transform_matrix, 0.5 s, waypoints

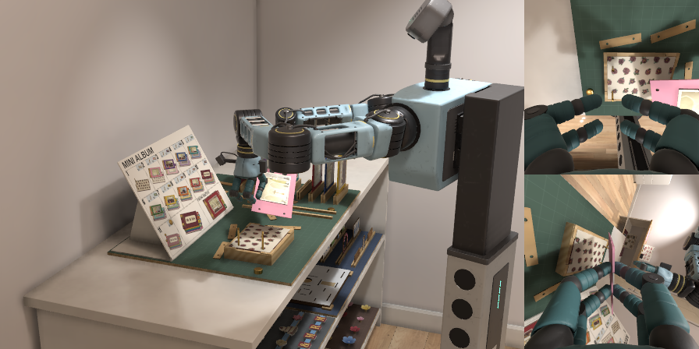R 471 119 1010, -45 76 -46, -42 28 87, 0, tips 19 -5 130, 19 6 130, -19 6 130, -19 -5 130. L 407 331 991, 0 0 -100, 29 -96 0, 21, tips 19 19 109, 19 -18 109, -19 -18 109, -19 18 109. Base. Camera -729 1712 1669, 59 -74 -32, -79 -62 0
right matrix: -0.791 -0.415 -0.450 0.471 -0.581 0.277 0.765 0.119 -0.193 0.866 -0.461 1.010; gripper: 0.000; thumb: 0.019 -0.005 0.130; index: 0.019 0.006 0.130; middle: -0.019 0.006 0.130; ring: -0.019 -0.005 0.130
left matrix: 0.956 0.294 0.000 0.407 0.294 -0.956 -0.003 0.331 -0.001 0.003 -1.000 0.991; gripper: 0.021; thumb: 0.019 0.019 0.109; index: 0.019 -0.018 0.109; middle: -0.019 -0.018 0.109; ring: -0.019 0.018 0.109
base: 0.000 0.000 0.000

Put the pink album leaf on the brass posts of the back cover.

right matrix: -0.954 -0.059 -0.295 0.444 -0.301 0.196 0.933 0.189 0.002 0.979 -0.205 0.961; thumb: 0.019 0.018 0.114; index: 0.019 -0.030 0.102; middle: -0.019 -0.030 0.102; ring: -0.019 0.029 0.103
left matrix: 0.956 0.294 0.001 0.407 0.294 -0.956 -0.003 0.331 0.000 0.003 -1.000 0.991; thumb: 0.019 0.018 0.109; ring: -0.019 0.019 0.109
